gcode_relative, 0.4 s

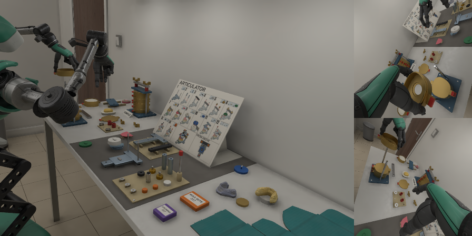R 394 -354 263, 0 1 -100, 83 56 1, 96, tips 15 -12 123, 24 104 125, 6 106 125, -10 40 66, -21 39 59. L 455 -31 264, 7 7 -100, -60 80 1, 89, tips 15 5 125, 24 -102 125, 6 -96 125, -10 -43 56, -22 -42 51. Base. Camera -455 -1295 513, 81 50 -31, 55 -84 6

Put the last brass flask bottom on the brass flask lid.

T1 G91 G1 X0.0 Y0.0 Z0.0 A0.0 B0.0 C0.0 S95.7
T2 G91 G1 X-9.1 Y-27.5 Z-74.2 A-0.3 B0.1 C0.0 S73.5
